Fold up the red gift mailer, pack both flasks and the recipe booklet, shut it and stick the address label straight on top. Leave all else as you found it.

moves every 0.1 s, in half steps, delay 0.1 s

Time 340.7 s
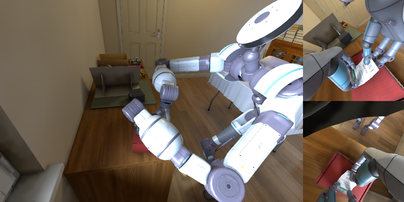C534 R504652412427568490568573502000t522548652i530564654m506565654e525601522 L486656410500600500511500401037t522471653i530414654m506414654e569632317

R497498499t500499500i500501500m500501500
R496496500 Lt500498500i500501500
R494494499t500499500i500501500 Lt500494500i500503500m500501500
R494496499t500499500i500501500m500501500 Lt500492499i500504499m500502500
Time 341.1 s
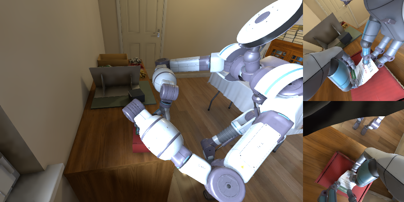C534 R504652412427568490568573502000t522546653i530565654m506566654e525601522 L486656410500600500511500401037t522471653i530414654m506414654e568632317

R494496499t500497500i500504500m500503500
R493496500t500493500i500511500m500510500 Lt500494499
R493496500t500490500i500517500m500512500 Lt500496499i500500501
Rt500491500i499516499m500510500 Lt500497500i500499501m500500501
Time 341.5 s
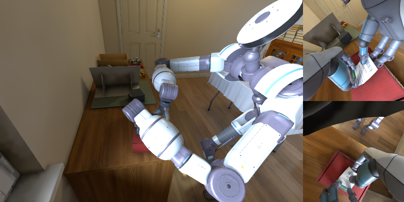C534 R503651412427568489568573502014t522540653i530575654m506575654e525601522 L486656410500600499511499401033t521469653i530418654m506415654e568632317

R498498501t500495500i499512499m500506500 Lt500498500i500498501
Ri499508500 Lm500499500
Ri500505501 Lt500499500i500497500
R511500502i500502501
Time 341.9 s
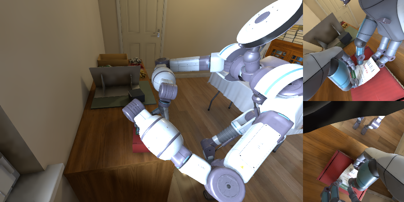C534 R502650412427568489568573502028t522535653i529586654m506582655e525600522 L486656410500600499511499401033t522469653i530417654m506415654e568632317

R518500503i500498501
R523500502i500494500
R524498501i501494500m500499499 Lt499500500m500499501
R527496502m500498498
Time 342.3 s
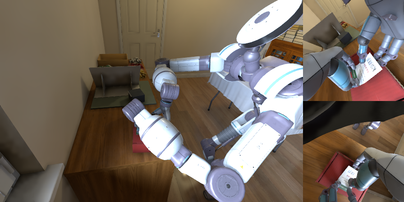C534 R505650412427568490568573502026t522535653i529582654m506582655e525601522 L486656410500600499511499401033t524469653i530416654m506415654e568632317

R527496502 Lt498500500
R527498502i500498500
R524498504i500499500m500500501
R539484516
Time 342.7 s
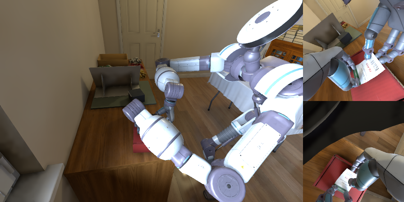C534 R511650413427568490568573502024t522535653i530580654m506580654e526601522 L486656410500600500511500401033t524469653i530416654m506415654e569632317

R554466532 L499514498
R554450551 L502506499
R542448561 L503498498
R522464543 L503496498
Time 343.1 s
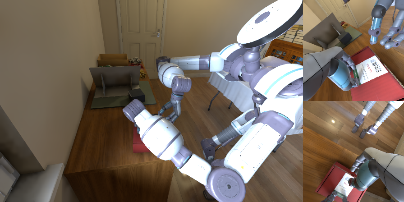C534 R521641422427568489568573502024t522535653i530580654m506580655e527597530 L486656410500600500511500401033t522468653i530415654m506414654e569632316

Re504484517 L502496499
Lt499502501i500499501
hold
hold
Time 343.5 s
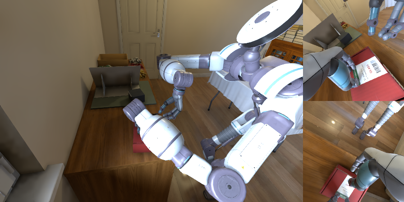C534 R522639424428568489568573502024t522535653i530580654m506580655e528595532 L486655410500600500511500401036t521470654i530414655m506414655e569632316

hold
R501500502
L500498500
R500500500
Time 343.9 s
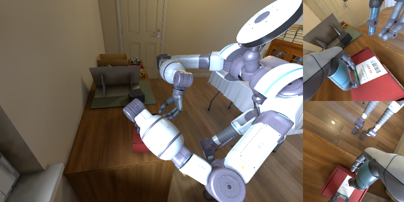C534 R522639424428568489568573502024t522535653i530580654m506580655e528595532 L486655410500600500511500401036t521471654i530414655m506414655e569632316

hold
hold
R514476529 L503492501
R528450558 L508484502
R536436574 L524482504
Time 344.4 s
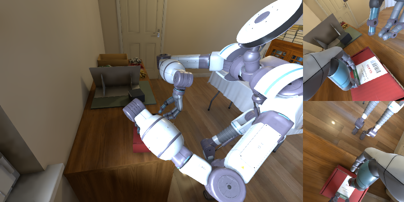C534 R524636428428568490568573503024t522535653i530580654m506580655e530593537 L487654410500600500511500401036t521471654i530414655m506414655e569631316

R535442570 L539494506
R522462545 L542506502
L533514500
L518522498
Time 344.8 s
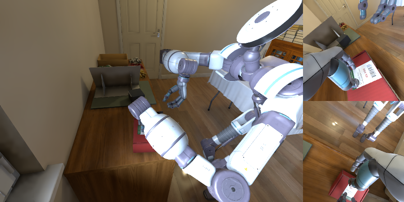C534 R530626439427568489568573502024t522535653i530580654m506580655e534588546 L494653411499600500511500401036t521471654i530414655m506414655e573633313

L507528500
L501520502
L501510502
L503502501
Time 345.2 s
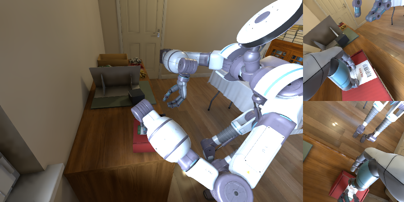C534 R529626439427568489568573502024t522535653i530580654m506580655e534588546 L495656411499600500511500401036t521471654i530414655m506414655e574634313

L506492501t501499499i500499500
L507482500t501498499m500499500e497488492
L510476501t501499500
L524484501
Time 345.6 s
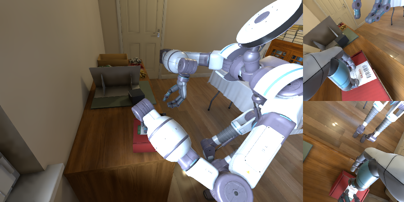C534 R529626439428568489568573502024t522535653i530580654m506580655e533588546 L496654411500600500511500401036t521470653i530414655m506414655e573633311

L537496502
L539508501
R500500500 L532514501
L520522502
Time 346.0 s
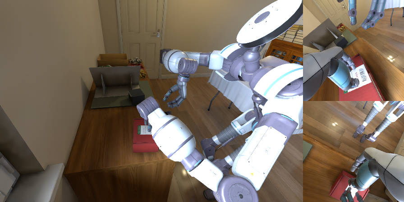C534 R529626439428568489568573502024t522535653i530580654m506580655e534588546 L503653411499600500511500401036t522470654i530414655m506413655e577634309

L508526502
L500520500
L499504498t500501500i500499500
L499476498t499505500i500495500m500495500
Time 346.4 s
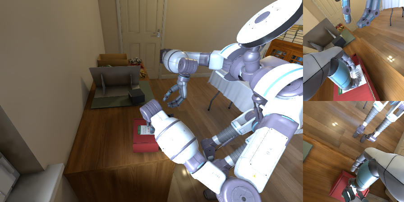C534 R530626439427568489568573502024t522535653i530580654m506580655e534588546 L505656412500600500511500401036t522470654i530414655m506414654e578635308

L501446497500498500500t499510500i500491500m500491500
L507428486503488501500
L517436470504476502500t500504500i500496500m500496500
L521452451505464504500
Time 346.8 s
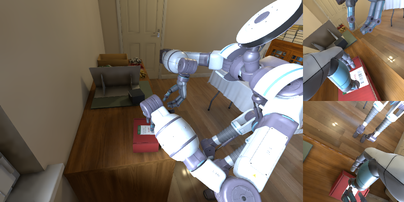C534 R529626439428568489568573502024t522535653i530580654m506580655e534588546 L506646410499600501516501401053t521478654i530405655m506405654e579631305

L523468440508456505500i500501500m500501500
L525476434508452505500
L525476434509450506500
L526476436509450506500
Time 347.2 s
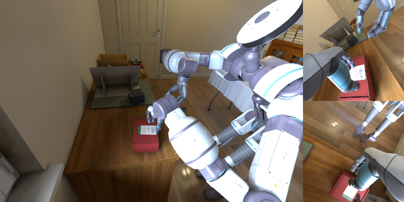C534 R529626439428568489568573502024t522535653i530580654m506580655e534588546 L511639398495600504546506411052t521478654i530406655m506406654e594629292

L527478435508450505500
L526476433508450505500e580472444
L526476433508448505500
L527476435508448505500
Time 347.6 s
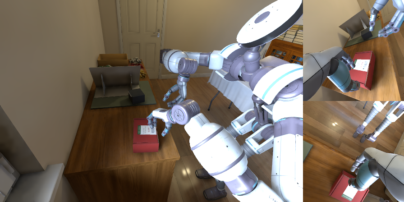C534 R529626439428568489568573502024t522535653i530580654m506580655e534588546 L516634385489599508574513434052t521478654i530406655m506406654e611625281

L524478442506452506500
L516486461503470505500
hold
hold
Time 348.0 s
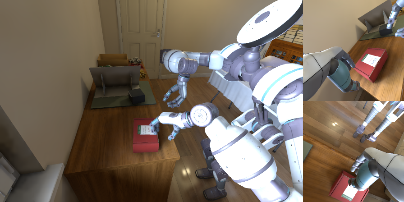C534 R530626439428568489568573502024t522535653i530580654m506580655e534588546 L520630375483598508589518457052t521478654i530406655m506406654e621621276

hold
hold
hold
L502500499
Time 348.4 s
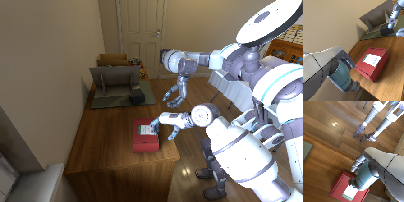C534 R529626439428568489568573502024t522535653i530580654m506580655e534588546 L520631375484598508588518457052t521478654i530406655m506406654e621621276

R500498500 L501500497
hold
hold
hold
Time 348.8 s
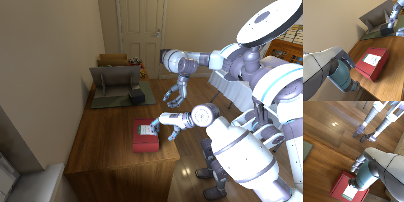C534 R529626439428568489568573502024t522535653i530580654m506580655e534588546 L520631375484598508588518457052t521478654i530406655m506406654e621621276

Rt500496500i500505500m500505499 L491516530495524496500t500496500i500504500m500503500
Rt500493500i500508500m500508499 L480532558493548493500t500494500i500506500m500505500
Rt500490500i500511500m500511500 L472538575491560494500i500506500m500505500
Rt500489500i500511500m500511500 L471538573491560494500t500495500i500505500m500505500
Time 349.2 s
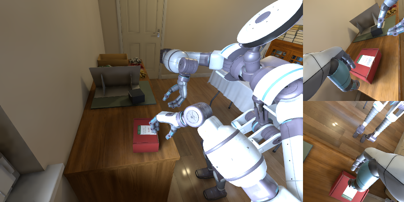C534 R529626439428568490568573502038t522529653i530588654m506588654e533588546 L517636384489599507574513434042t521474654i530411655m506410654e611625281

Rt500488500i500511500m500511500 L474536574491560494500t500497499i500503499m500501500
Rt500488500i500511500m500511500 L475536576493560493500t501491498i500506498m500503499
R502500499t500491500i500509500m500509500 L475536576493560493500t500499500i500501500m499500500
L475538573491560494500t500496500i500502500m500502500
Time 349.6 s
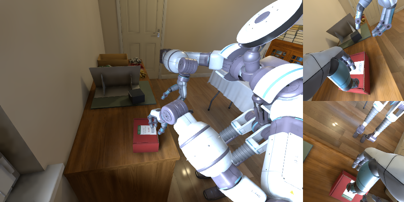C534 R530626439428568490568573502066t521515653i530601654m506601654e533588546 L512643399496600504540505409032t522467652i529417654m506413654e592630293

L479540563492550495500t500494499i500504500m500503500
L483544551495538496500t500502500i500498500m500501500
L490542533496522498500
L496538517
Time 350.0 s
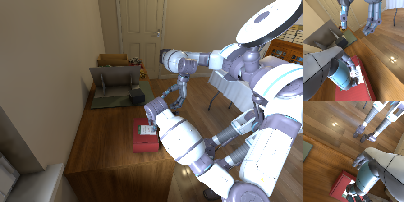C534 R529626439428568490568573502070t521513653i530603654m506603654e533588546 L508652409500600500513500401032t522468653i530415654m506415654e580633305

L499534510500502500500
L500532507
L500520504
L500508500t500503500i500498500m500497500
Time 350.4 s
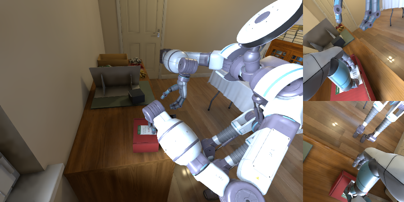C534 R530626439427568489568573502070t521513653i530603654m506603654e533588546 L508657411500600500512500401036t521470653i529414654m506415654e580635306

L500480500t500507501i500493501m500492501
L500448500500498500500t500512501i501488501m500487501
L504428488501488502500t500512500i500488500m500487500
L512432474504478502500t500511500i500490500m500490500
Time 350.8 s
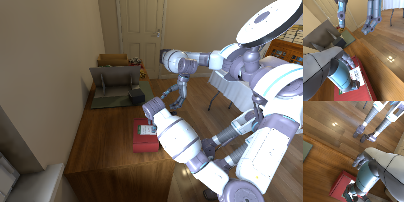C534 R529626439428568489568573502070t521513653i530603654m506603654e533588546 L508648410499600500515500401057t521481654i530403655m505403655e579632305

L519450455507464503500i500493500m500494500
L523466443508456505500
L525476434508450505500i500499500e581484429
R500500500 L524476433509450506500
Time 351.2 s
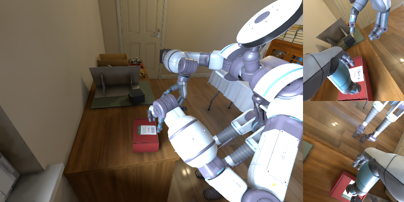C534 R529626439428568489568573502070t521513653i530603654m506603654e533588546 L512640400496600504543505410070t521487654i530397655m505397655e591629294

L525474434509450506500
L526476433508448505500
L526476433506448506500
L526476433506448506500
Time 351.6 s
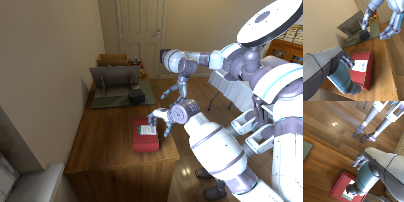C534 R529626439428568489568573502070t521513653i530603654m506603654e534588546 L517635386490599507572512432070t521488654i530397655m505397655e608625282

L525476434507450507500
L523478440506452506500
L516486461505470504500
L506494487501488502500
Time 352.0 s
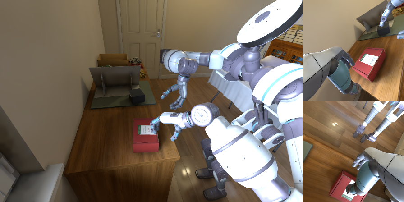C534 R530626439428568489568573502070t521513653i530603654m506603654e534588546 L522631375484598508589518458070t521488654i530397655m505397655e622620275

hold
hold
hold
L502500499
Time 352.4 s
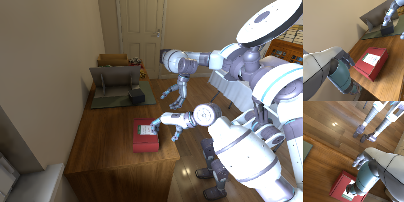C534 R529626439428568489568573502070t521513653i530603654m506603654e534588546 L522631375484598507589518458070t521488654i530397655m505397655e622620275

hold
hold
hold
hold
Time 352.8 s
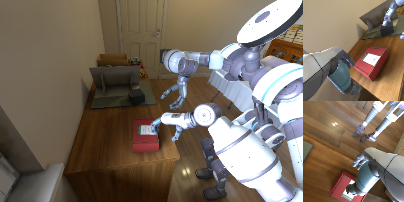C534 R529626439428568489568573502070t521513653i530603654m506603654e534588546 L522631375484598507589518458070t521488654i530397655m505397655e622620275

hold
hold
hold
hold
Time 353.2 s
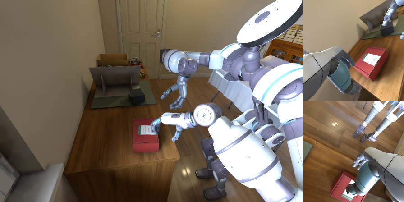C534 R529626439428568489568573502070t521513653i530603654m506603654e534588546 L522631375484598507589518458070t521488654i530397655m505397655e622620275

hold
hold
hold
hold
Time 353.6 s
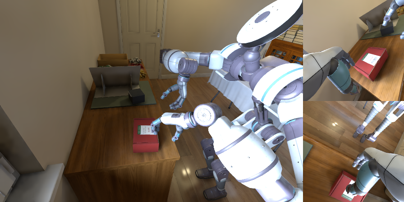C534 R529626439428568489568573502070t521513653i530603654m506603654e534588546 L522631375484598507589518458070t521488654i530397655m505397655e622620275

done
